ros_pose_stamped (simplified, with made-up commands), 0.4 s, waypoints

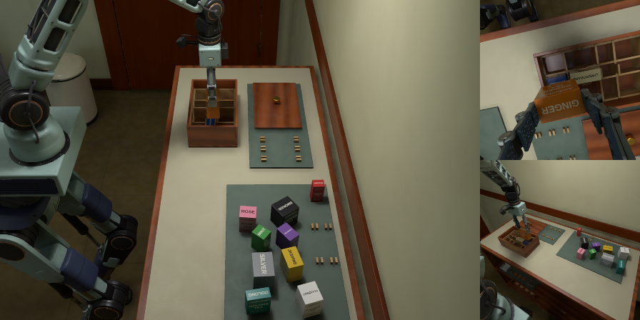R 465 271 191, 1 -1 -100, -4 100 -1, 66. Base. Camera 528 -906 1077, 1 71 -71, 100 -1 1
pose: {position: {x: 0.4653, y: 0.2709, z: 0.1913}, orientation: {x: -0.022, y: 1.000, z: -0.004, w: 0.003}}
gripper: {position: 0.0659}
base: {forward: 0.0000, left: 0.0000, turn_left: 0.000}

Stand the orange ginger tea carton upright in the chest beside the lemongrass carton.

pose: {position: {x: 0.4194, y: 0.3264, z: 0.1763}, orientation: {x: 0.005, y: 1.000, z: 0.000, w: 0.003}}
gripper: {position: 0.0559}
base: {forward: -0.0002, left: 0.0001, turn_left: 0.000}
